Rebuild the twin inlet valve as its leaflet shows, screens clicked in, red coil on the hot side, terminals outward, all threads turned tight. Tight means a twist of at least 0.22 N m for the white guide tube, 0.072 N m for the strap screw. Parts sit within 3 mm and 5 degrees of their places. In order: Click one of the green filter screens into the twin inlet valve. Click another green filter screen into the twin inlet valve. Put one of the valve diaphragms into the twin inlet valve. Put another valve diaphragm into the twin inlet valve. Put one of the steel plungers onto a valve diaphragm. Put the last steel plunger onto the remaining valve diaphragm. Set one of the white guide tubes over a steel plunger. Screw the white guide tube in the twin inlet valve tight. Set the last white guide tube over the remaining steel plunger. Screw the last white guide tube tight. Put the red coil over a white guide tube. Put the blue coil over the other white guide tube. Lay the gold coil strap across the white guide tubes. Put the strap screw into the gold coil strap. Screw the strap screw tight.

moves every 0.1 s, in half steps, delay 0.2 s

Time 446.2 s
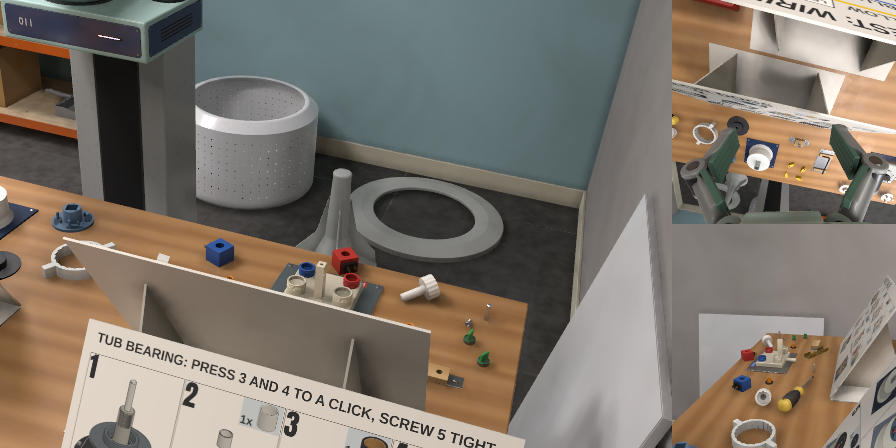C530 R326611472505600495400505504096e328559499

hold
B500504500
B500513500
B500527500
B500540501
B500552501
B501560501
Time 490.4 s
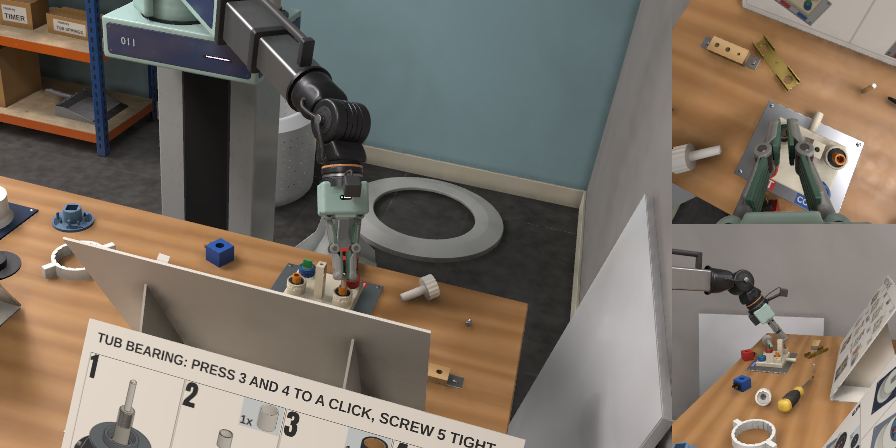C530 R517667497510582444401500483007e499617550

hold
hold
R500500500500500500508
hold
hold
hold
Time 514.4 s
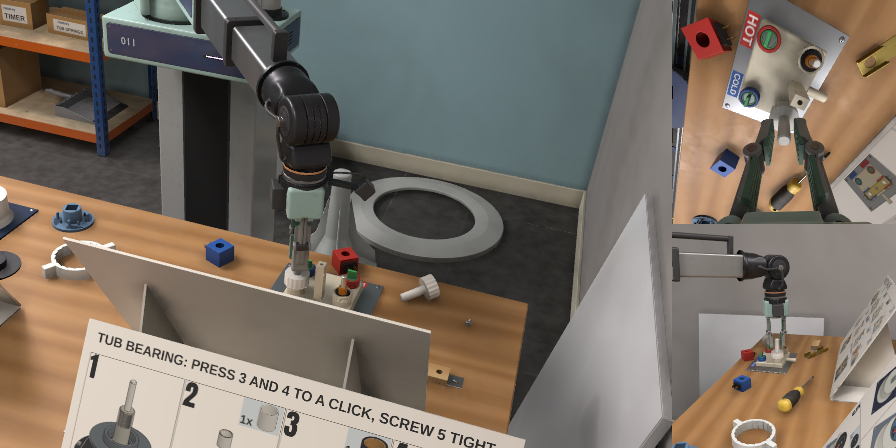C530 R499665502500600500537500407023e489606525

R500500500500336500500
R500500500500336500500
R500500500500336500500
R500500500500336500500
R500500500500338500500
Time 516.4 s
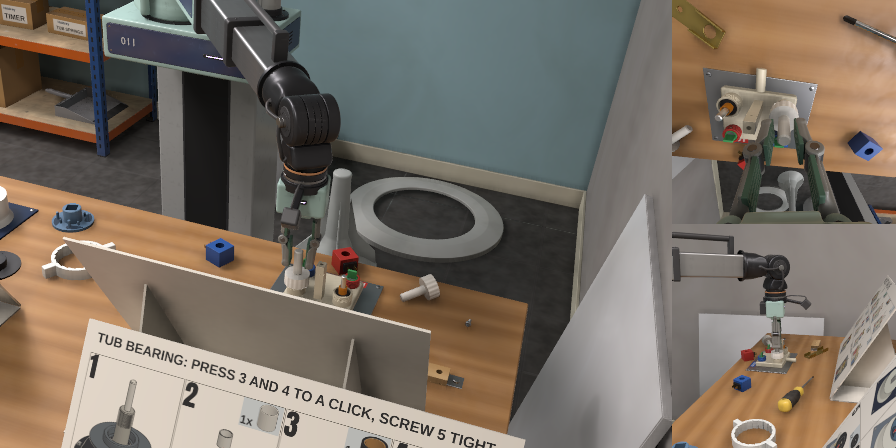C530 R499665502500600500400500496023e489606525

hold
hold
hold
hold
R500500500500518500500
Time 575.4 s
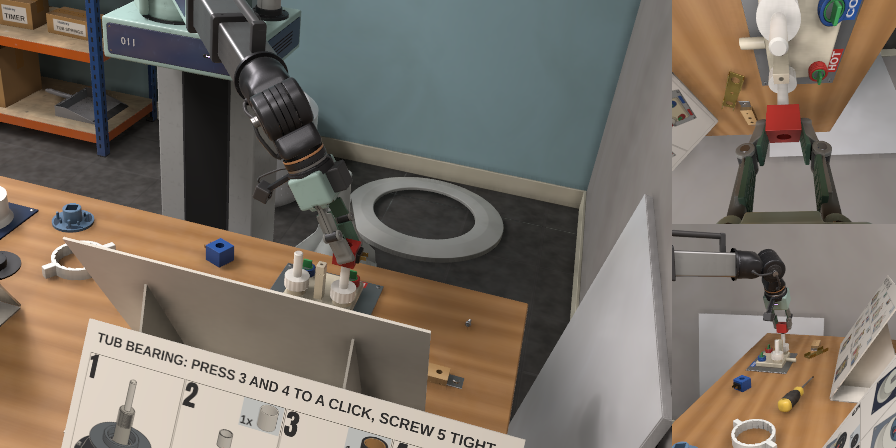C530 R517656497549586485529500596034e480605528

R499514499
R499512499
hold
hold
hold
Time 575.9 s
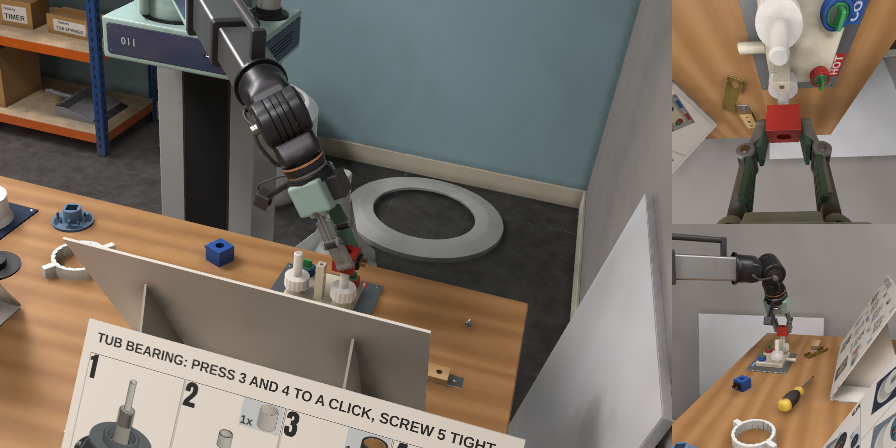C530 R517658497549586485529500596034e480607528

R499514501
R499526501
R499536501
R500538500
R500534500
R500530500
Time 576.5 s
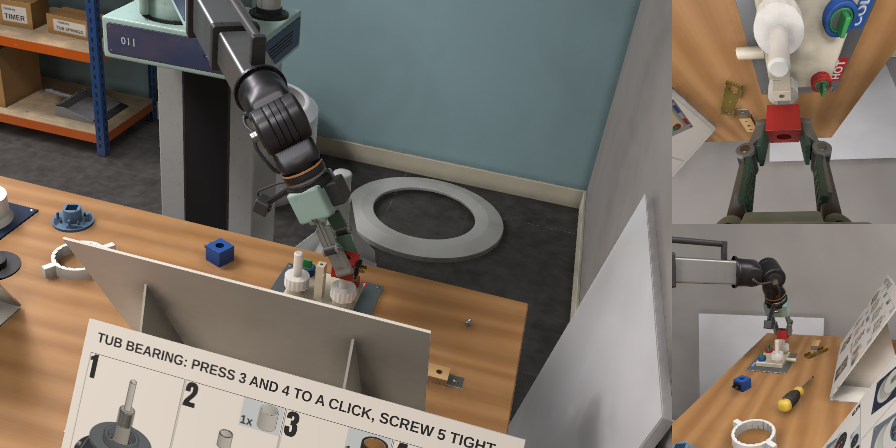C530 R517663497549586485530500596034e480612528

R500520500
hold
hold
hold
R500502500500498500510
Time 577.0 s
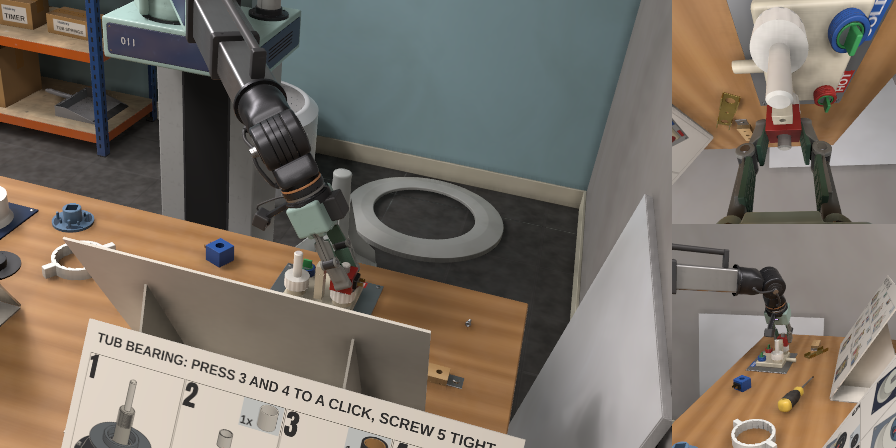C530 R517667497549586485530500596034e480615528

R500502500500498500507
hold
R500500500
R500488500
R500470500
R500452500
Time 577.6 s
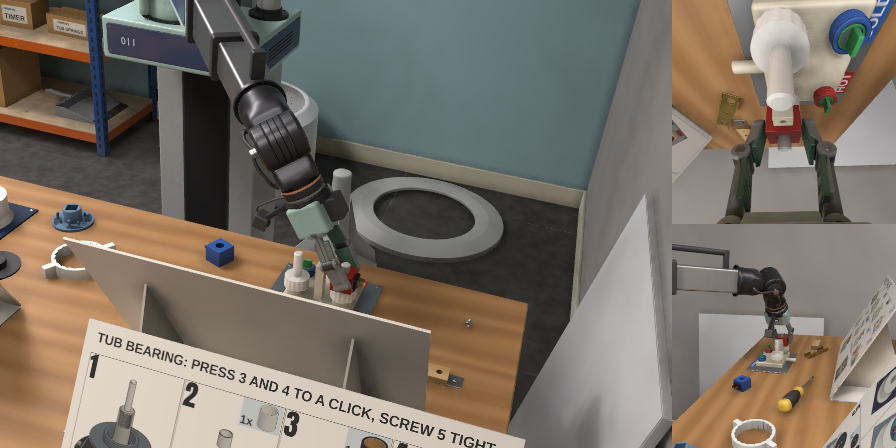C530 R517667497549586485529500596041e480615528

R499438501
R482442513500504500500
R450456529501512501500
R416474549501520501500
R395486562501524501500
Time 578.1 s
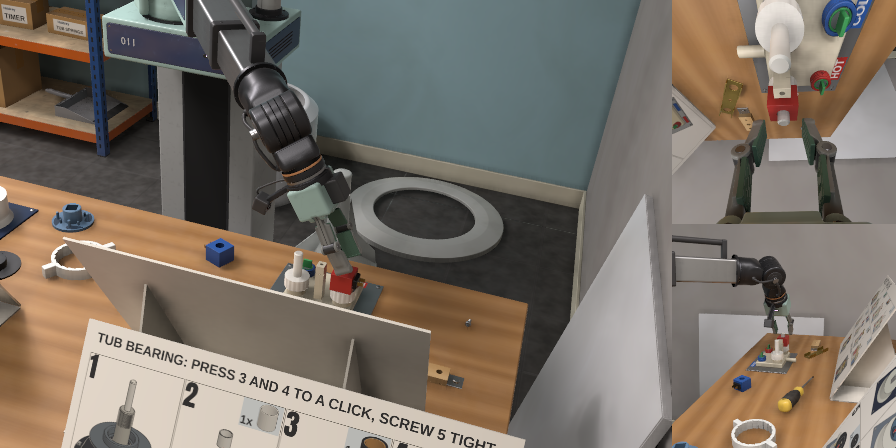C530 R516658497548586485530500596041e478606530

R384494570501526501500
R381498570500526503500
R379500572500528503515
R379502572501528501500
R379506572500528500500
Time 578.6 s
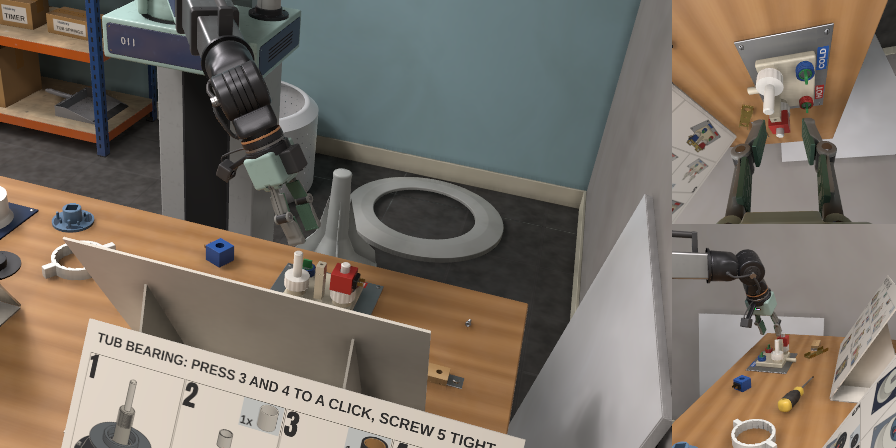C530 R495655510544587478545500589041e461604548

R381514570500526500500
R394528563500524500500
R412542553500520500500
R439550538500514500500
R466550522
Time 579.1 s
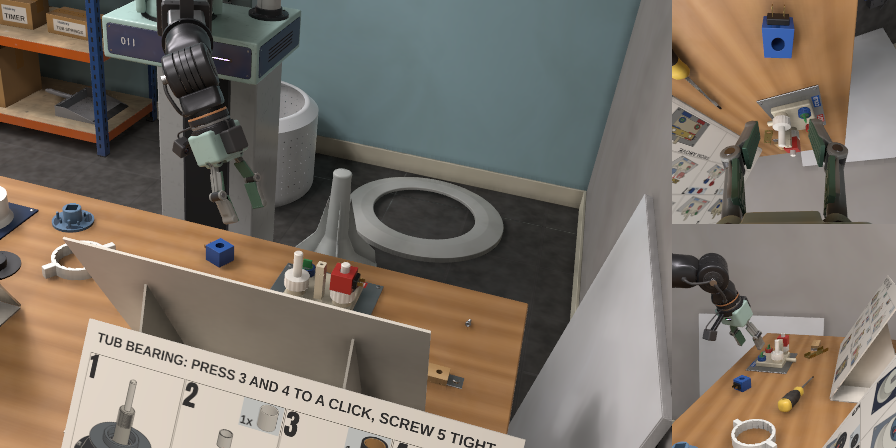C530 R472658523540587470560500580056e443607566

R484538510
hold
R499510501
hold
hold
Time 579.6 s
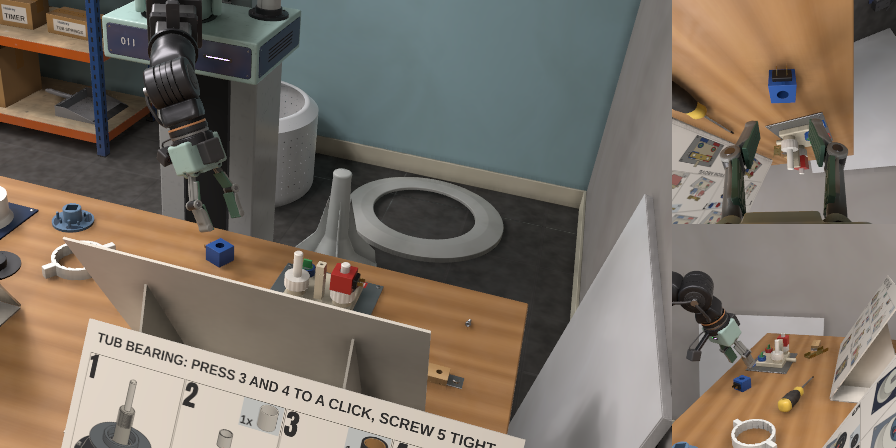C530 R466666527539587468564500577056e440612569

R500500500
R500504500
R500522500
R501544499
R501558499
R501562499
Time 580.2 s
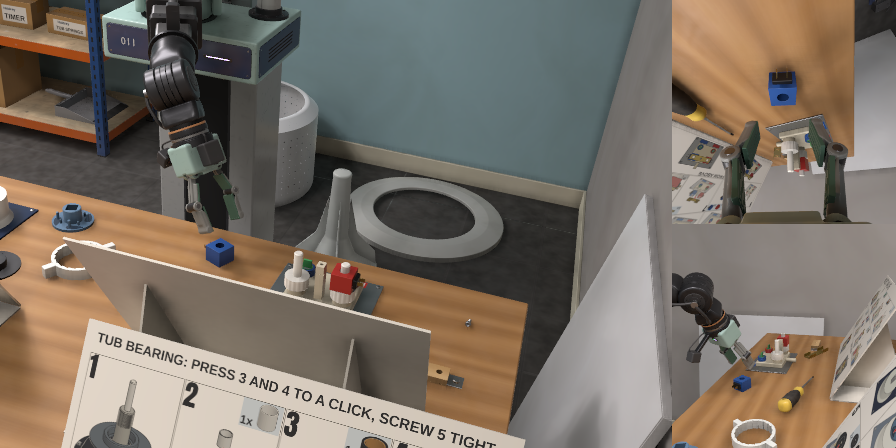C530 R466667527539587468564500577056e440613569

R500554500
R500544500
R499530501
hold
hold
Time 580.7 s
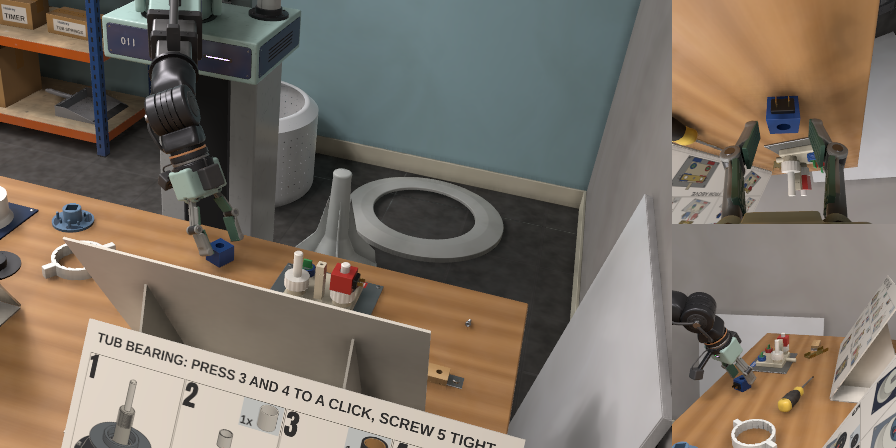C530 R466678527539587468564500577056e440623569

R500502500499502501472
hold
hold
R500500500500500500500
hold
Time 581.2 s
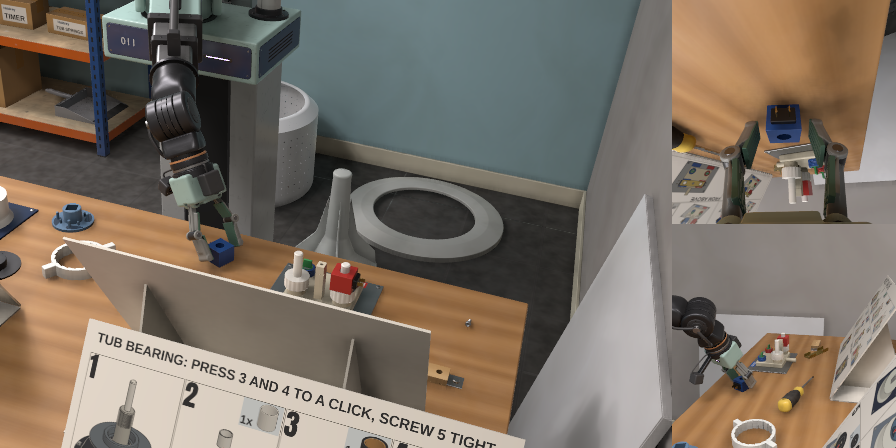C530 R466680527538587468564500577056e440624569

hold
hold
hold
R500478500
R503454497
R514426489501494501500
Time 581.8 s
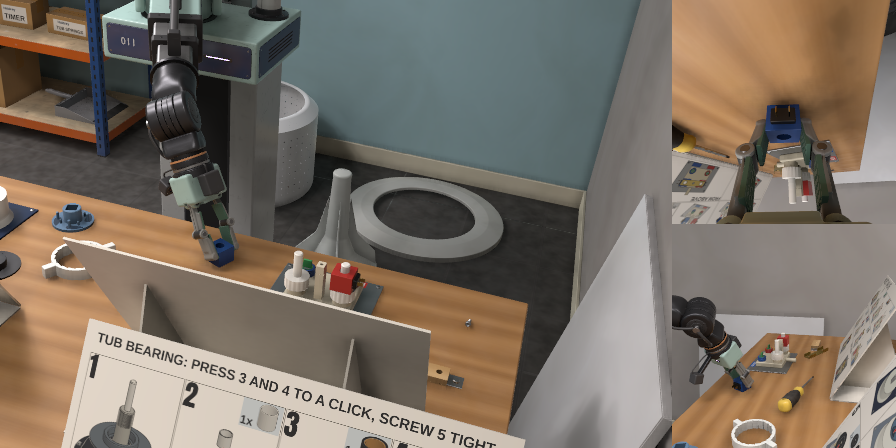C530 R466679527538587468564500577034e440623569

R533412476501488501500
R557414458501480501500
R577424441500474500500
R591436433500468500500
R598444425500466500500
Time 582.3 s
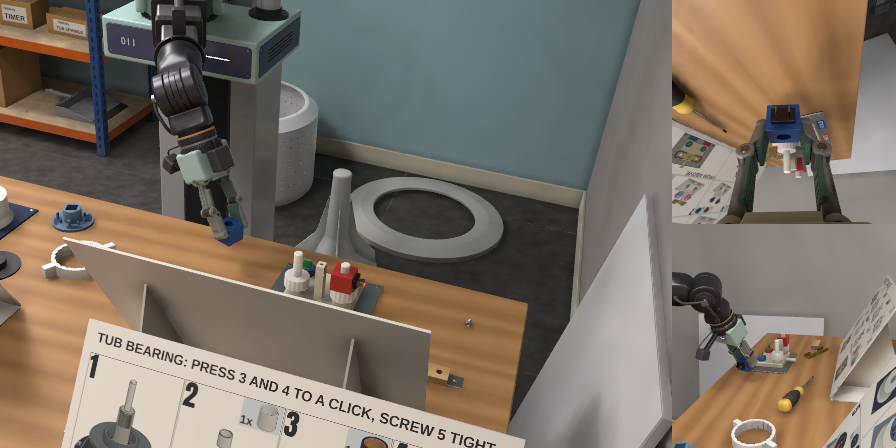C530 R473664522540587472557500582034e446610562

R601450425501466499500
R599454427500466497500
R591462433500468497500
R578472442500472497500
R551492461499482499500
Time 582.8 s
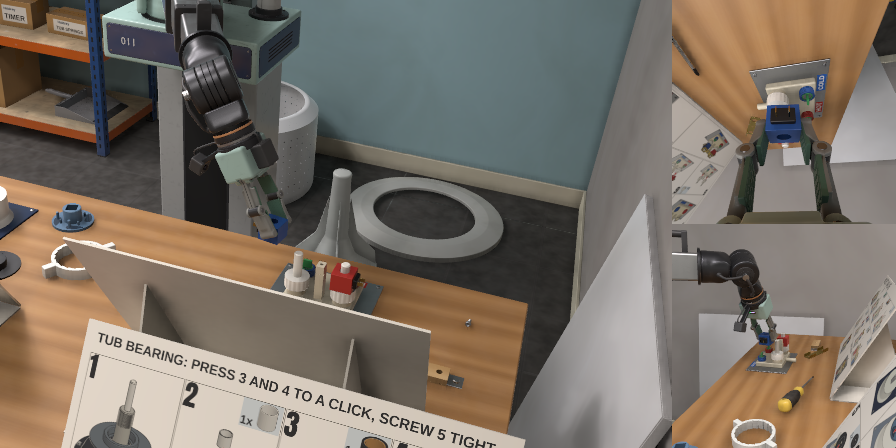C530 R492654507545587482537500593034e460603542

R530510479499490499500
R511516492
hold
hold
hold
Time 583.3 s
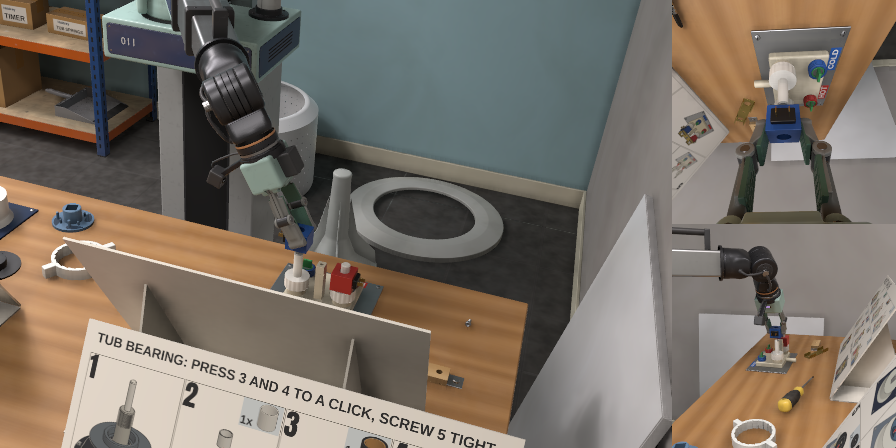C530 R499654502547587485529500596034e465603534

hold
R500502500
R500506500
R499512501
R499514501
R499516501
R500514500
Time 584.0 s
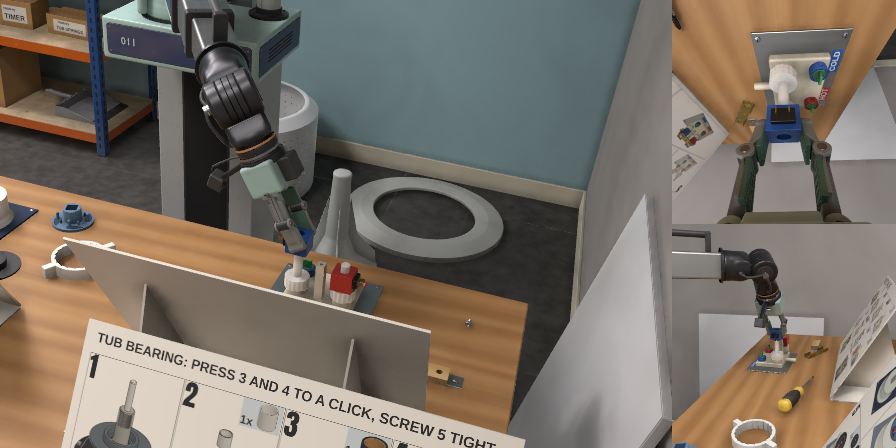C530 R499656502547587485529500596034e465605534

R500514500
R500514500
hold
hold
hold
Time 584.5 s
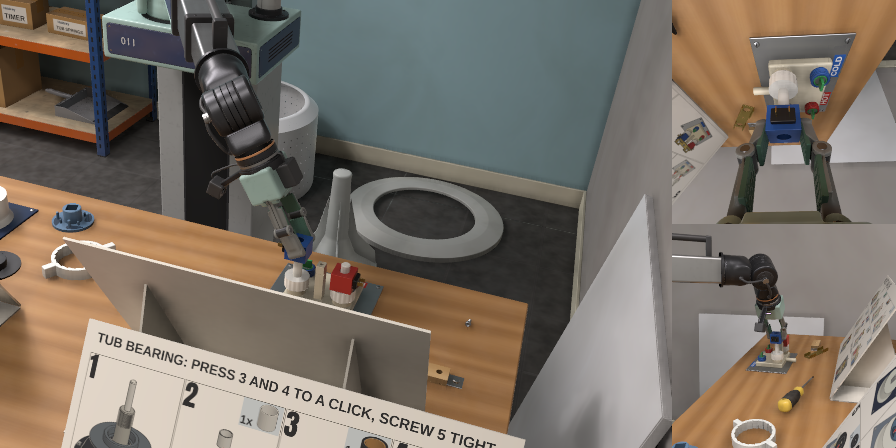C530 R499659502547587485529500596034e465607534

hold
R500512500
R500524500
R500534500
R500538500
R500534500
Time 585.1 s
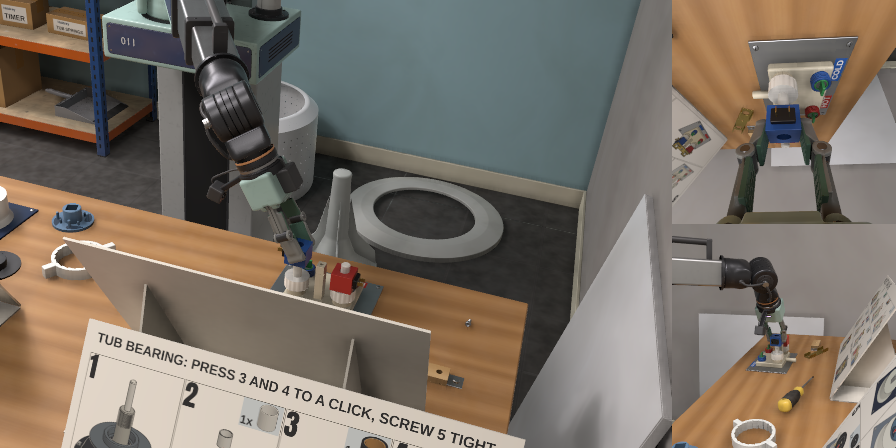C530 R499661502547587485529500596034e465608534

R500530500
R500520500
hold
hold
hold
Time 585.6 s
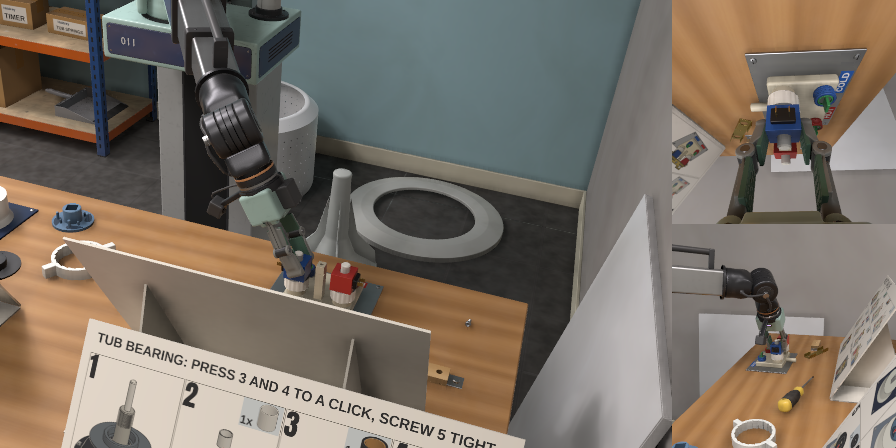C530 R499667502547587485529500596034e465614534

R500502500501498499510
R500502500501498499507
hold
R500500500500500500500
R500488500
R500468500
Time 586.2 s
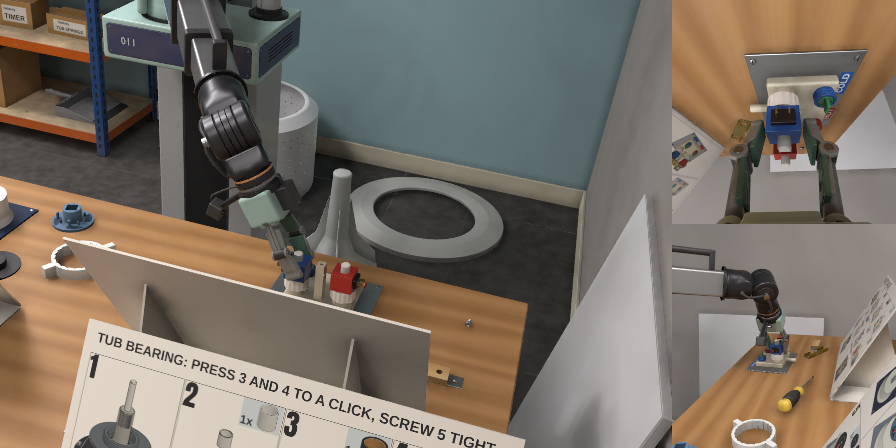C530 R499668502548587486528500596041e465615534

R500448500500502500500
R501434499501504499500
R504442493511522497500
R510458484524548496500
R516478476537574492500
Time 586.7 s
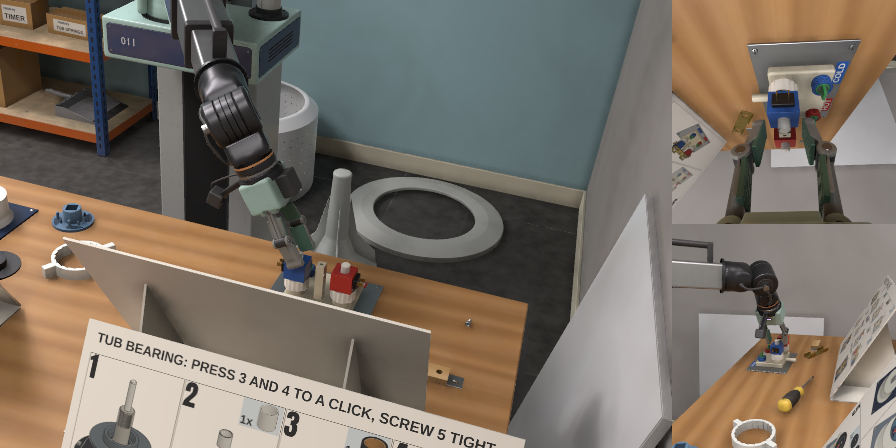C530 R499660502548587486530499595041e465607534

R520490472544592490500
R521496468548600489500
R524498468548604489500
R524500468547606487505
R524500468545606486500
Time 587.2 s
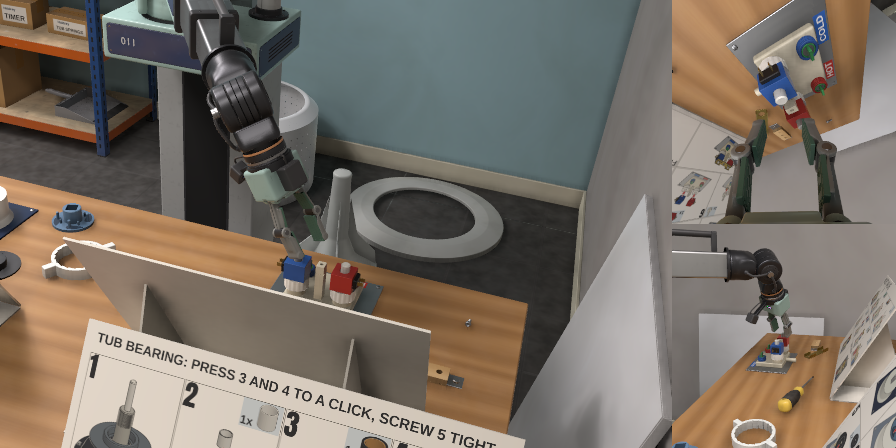C530 R502655497545588484573475564041e470604530

R521500468545606486500
R521500468544606485500
R521502468542608486500
R523500469541608485500
R524500468540608483500
